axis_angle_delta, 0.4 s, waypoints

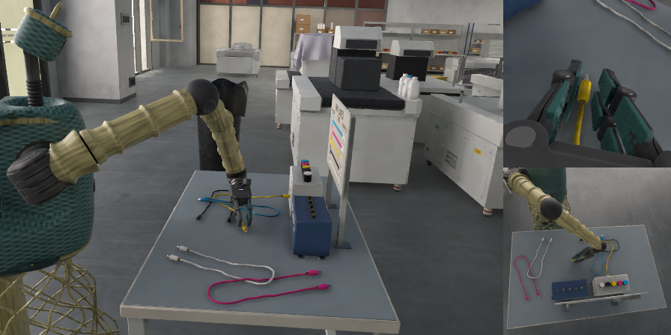R 722 -44 40, -8 -85 -53, -99 10 -1, 23. Base. Camera 265 -1497 726, 30 91 -30, 95 -30 3

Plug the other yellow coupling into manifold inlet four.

position: -0.2 -0.5 -1.3
base: 0.0 0.0 0.0
